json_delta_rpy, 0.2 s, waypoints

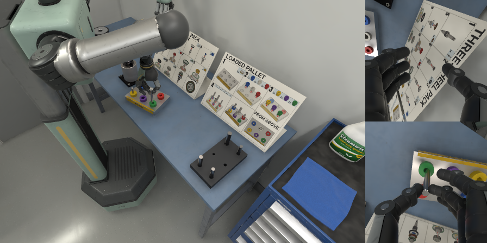R 332 -20 936, 0 0 -100, -86 51 0, 6, tips 0 -13 146, 23 25 146, 0 11 143, -23 25 146. L 475 311 1125, -1 -1 -100, 63 78 -1, 50, tips 0 34 145, 23 -33 146, 0 -33 146, -23 -33 147. Base. Camera 328 -810 1667, 13 61 -78, 98 -20 0

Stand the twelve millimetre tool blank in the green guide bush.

{"right": {"position": {"x": 2.6, "y": -1.4, "z": -4.6}, "grip": 0.00, "thumb": {"thumb_x": 0.0, "thumb_y": 16.3, "thumb_z": -7.3}, "index": {"index_x": 0.0, "index_y": 0.5, "index_z": -0.2}, "middle": {"middle_x": 0.0, "middle_y": -18.2, "middle_z": -9.4}, "ring": {"ring_x": 0.0, "ring_y": 0.5, "ring_z": -0.2}}, "left": {"position": {"x": 0.0, "y": 0.1, "z": 0.0}, "grip": 0.39, "thumb": {"thumb_x": 0.0, "thumb_y": -0.4, "thumb_z": 0.0}, "index": {"index_x": 0.0, "index_y": 0.8, "index_z": -0.3}, "middle": {"middle_x": 0.0, "middle_y": -0.2, "middle_z": -0.1}, "ring": {"ring_x": 0.0, "ring_y": 0.3, "ring_z": 0.0}}, "base": {"forward": -0.2, "left": -0.1, "turn_left": 0.0}}
